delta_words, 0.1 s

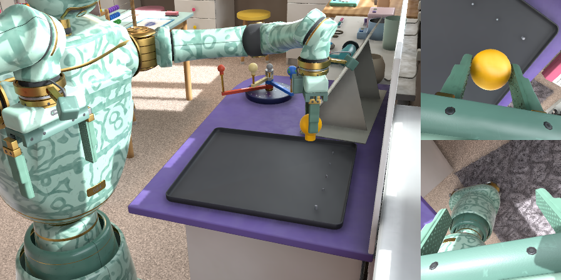R -250 376 633, 0 100 0, -60 0 -80, 110. L 205 487 986, 1 100 -2, -5 -2 -100, 47. Base. Camera 671, -2 47 88, 100 5 0

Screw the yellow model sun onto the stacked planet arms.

R right 0 tipaway 0 L left 1 up 4 away 56 tipaway 1 ccw 6 tipleft 1 close 9 B500500500
